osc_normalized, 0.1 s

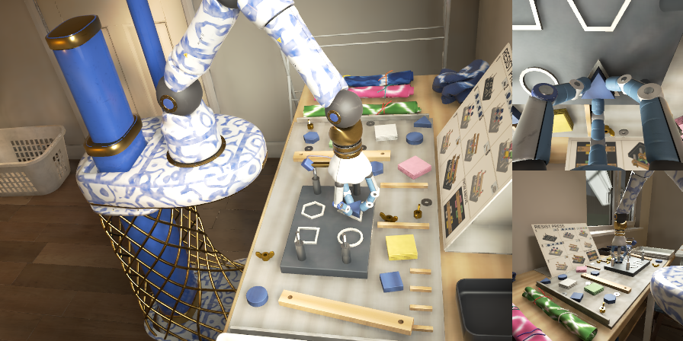R 476 -143 52, 1 -1 -100, 51 86 0, 23, tips 0 -18 146, 17 10 146, -17 11 146. Base. Camera 604 -1027 830, -29 76 -58, 96 23 -18

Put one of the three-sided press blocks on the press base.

[0.001, 0.000, -0.003, 0.000, 0.000, 0.000, 0.88, 0.000, 0.000, 0.000, 0.000, 0.000, 0.000, 0.000, 0.000, 0.000, 0.000, 0.000, 0.000]
